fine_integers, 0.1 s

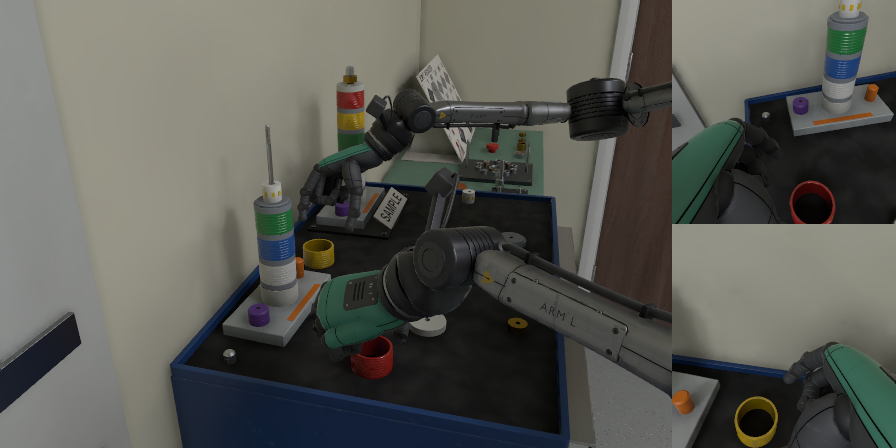R 671 -119 68, 11 49 -87, 98 -22 0, 49, tips 15 3 125, 15 90 126, 6 44 74, -10 40 66, -21 39 59. L 541 177 65, 5 -50 -86, -100 -10 0, 49, tips 15 -3 125, 15 -90 126, 6 -44 74, -10 -40 66, -21 -39 60. Base. Camera 399 733 461, 26 -87 -41, -96 -28 -3
67135,-11950,6826,-21546,-17212,-5739,4878,1514,333,12452,1526,9025,12566,580,4397,7415,-1014,4034,6596,-2110,3901,5927,54139,17746,6526,20267,-18365,5435,4918,1492,-288,12454,1484,-9033,12552,640,-4378,7428,-1012,-4031,6597,-2142,-3905,5963,0,0,0

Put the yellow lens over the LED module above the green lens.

67127,-12188,6531,-21555,-17206,-5713,4885,1513,268,12448,1531,9067,12559,578,4399,7426,-1026,4007,6566,-2073,3901,5929,54148,17782,6505,20267,-18364,5434,4898,1501,-276,12454,1488,-9051,12551,641,-4347,7412,-1014,-4030,6607,-2119,-3915,5962,-2,-4,-1
